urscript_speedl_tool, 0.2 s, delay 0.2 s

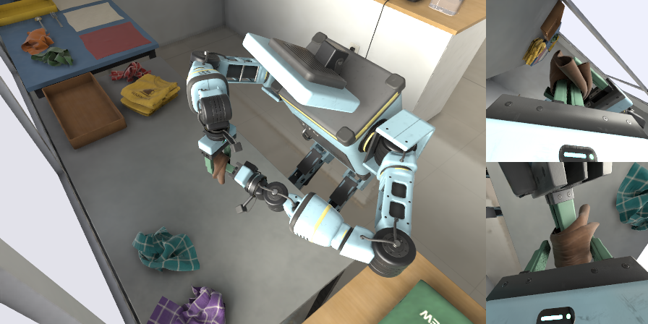R -73 741 635, -1 100 0, -61 -1 -79, 68. L -72 736 627, -79 0 61, -28 -89 -35, 4. Base. Camera 954, 0 76 65, 100 0 0

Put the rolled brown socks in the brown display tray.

speedl(in_tool([0.000, 0.000, 0.000, 0.00, 0.00, 0.00]), a=5) # right
rq_move(110) # right
speedl(in_tool([0.000, 0.000, 0.000, 0.00, 0.00, 0.00]), a=5) # left
rq_move(244) # left
set_base([0.000, 0.000, 0.00])
